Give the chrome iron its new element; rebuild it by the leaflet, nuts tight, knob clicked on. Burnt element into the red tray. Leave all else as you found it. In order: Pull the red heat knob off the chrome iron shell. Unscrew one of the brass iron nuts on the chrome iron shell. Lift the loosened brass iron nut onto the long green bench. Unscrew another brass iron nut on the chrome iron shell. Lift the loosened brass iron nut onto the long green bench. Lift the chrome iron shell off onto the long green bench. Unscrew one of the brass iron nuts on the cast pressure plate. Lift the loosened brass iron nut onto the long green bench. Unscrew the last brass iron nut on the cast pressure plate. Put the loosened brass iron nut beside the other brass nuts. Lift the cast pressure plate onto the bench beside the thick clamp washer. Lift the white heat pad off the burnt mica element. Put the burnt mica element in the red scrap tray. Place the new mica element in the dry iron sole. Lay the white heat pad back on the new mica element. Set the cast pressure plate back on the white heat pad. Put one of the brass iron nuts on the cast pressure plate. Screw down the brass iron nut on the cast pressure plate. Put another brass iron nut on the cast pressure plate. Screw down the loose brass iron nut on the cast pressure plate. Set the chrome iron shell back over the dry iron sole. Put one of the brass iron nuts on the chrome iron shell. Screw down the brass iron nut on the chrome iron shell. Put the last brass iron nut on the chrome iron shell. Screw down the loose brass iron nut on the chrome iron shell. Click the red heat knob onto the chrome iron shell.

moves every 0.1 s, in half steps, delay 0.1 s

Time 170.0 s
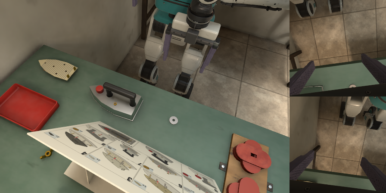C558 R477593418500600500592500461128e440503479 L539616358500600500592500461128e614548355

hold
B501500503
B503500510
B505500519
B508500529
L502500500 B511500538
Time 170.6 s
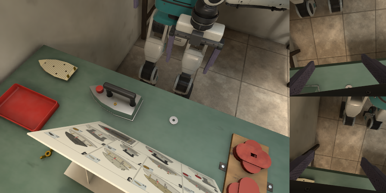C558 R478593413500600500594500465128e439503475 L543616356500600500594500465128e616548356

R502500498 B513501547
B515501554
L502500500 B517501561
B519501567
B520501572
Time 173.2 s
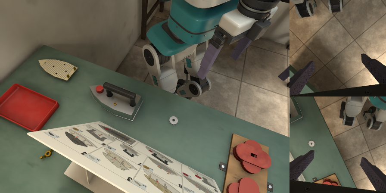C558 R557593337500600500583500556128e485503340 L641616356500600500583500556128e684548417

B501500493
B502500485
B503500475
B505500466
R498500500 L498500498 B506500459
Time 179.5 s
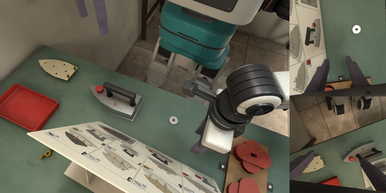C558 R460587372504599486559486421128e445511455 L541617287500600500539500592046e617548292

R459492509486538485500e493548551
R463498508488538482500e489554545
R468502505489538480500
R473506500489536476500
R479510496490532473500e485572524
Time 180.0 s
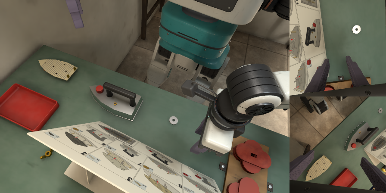C558 R449585374513595471523469408128e442526469 L541617287500600500539500592046e617547292

R486516491492528473500e481576514
R495520485496526470500e478574503 L500500500
R505520476498522470500e476572491
R512522469500518471500e471576478
R521522463502514473500e470568466
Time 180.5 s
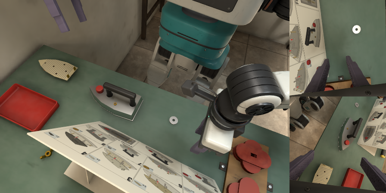C558 R447589370529587459488461409128e437546471 L541617287500600500539500592046e617548292

R528522457505510474500e472562457
R535520455507506478500e472550445 Le500498502
R539518453510502481500e472540437
R544514447513500485500e471526424
R545516451514498491500e477514421
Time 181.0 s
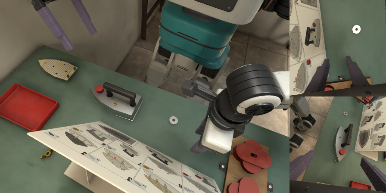C558 R455595359545580461472471408128e429562457 L542617287500600500539500592046e617547292

R544512458516498497500e481502424
R543510462516498501500e484488428
R537510463517498504500e488478427
R530508469519500510500e493472428
R525508474519500514500e497464431 Le500498500
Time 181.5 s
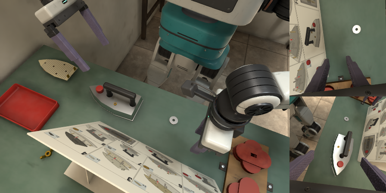C558 R466599347548584475474487404128e424561436 L542617287500600500539500592046e617548292

R516508478518502517500e502458436
R508504480516504519500e506452443
R502502483515504521500e509450449
R495502487513506524500e513450454
R489500488511506524500e514450462
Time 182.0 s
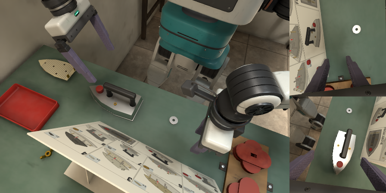C558 R470600341533594490472499404128e425549418 L542617287500600500539500592046e617547292

R486496491509506523500e516452468
R482496494507508521500e517456474
R480494494507508521500e516462478
R482494494506508519500e516464480
R483494496505506515500e514468487
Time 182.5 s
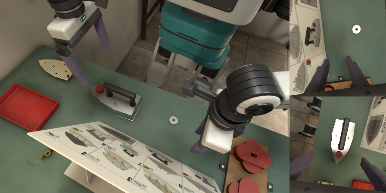C558 R466599339511599497466501406128e430537410 L542617287500600500539500592046e617548292

R485494497503504512500e512474491
R489494498502504510500e509482494
R494496499501504506500e505488497
R496498501
R498500500500500502500
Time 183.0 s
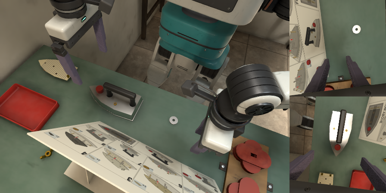C558 R463598338501600500461500408128e433530407 L542617287500600500539500592046e617548292

hold
hold
hold
R500528500500500500460
R500560500500500500460
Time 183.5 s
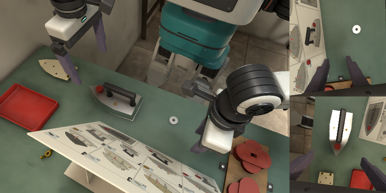C558 R462598338500600500461500408128e433530407 L542617287500600500539500592046e617548292

R500592500500500498460
R502608498
R502596500498500500460
R502566500498500500460e497518495
R500532500498500500467e500504498
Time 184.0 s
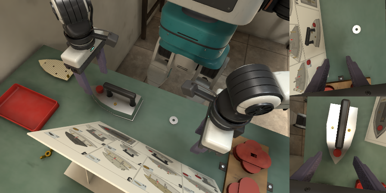C558 R463621338500600500461500408078e430540404 L541617287500600500539500592046e617548292

Re498502502
hold
hold
R500512502
R501524504502500500500
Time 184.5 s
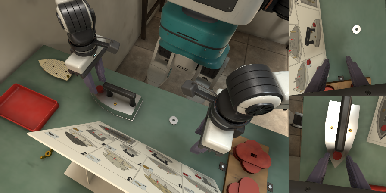C558 R463625338500600499461499408045e430541404 L542617287500600500539500592046e617548292

R500526502
R500522500
R500514500
hold
R500500500
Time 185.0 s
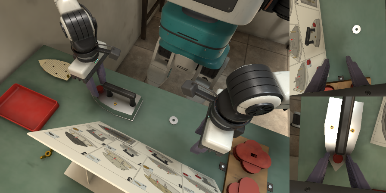C558 R463631338500600500461500408045e430543403 L542617287500600500539500592046e617547292

R500500500500500500460
R500500500500500500460
R500500500500500500460
hold
R500500500500500500465
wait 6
R500498500
R500494500
R500492500
